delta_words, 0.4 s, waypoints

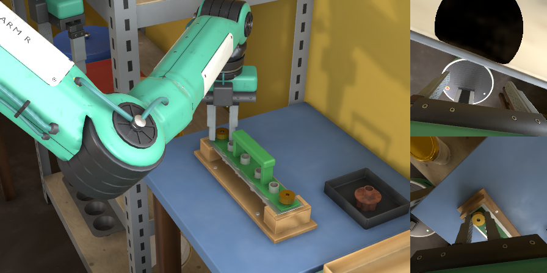R 31 610 949, 0 100 -1, 100 0 -2, 23. L -253 508 1042, 0 100 0, 62 0 -78, 110. Base. Camera 666, 0 55 84, 100 0 0

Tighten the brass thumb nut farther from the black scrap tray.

R away 1 tipaway 0 close 12 L right 0 tipaway 0 B500500500
